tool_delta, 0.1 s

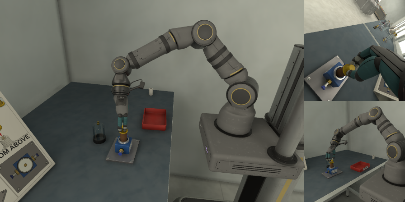R -80 411 583, -1 100 1, 6 1 -100, 11, tips 12 27 104, 17 51 105, 3 50 104. Base. Camera 1371, 2 46 89, 100 -5 0

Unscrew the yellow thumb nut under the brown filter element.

R499500499499501432489t502516495i500491497m501497499 B500500500
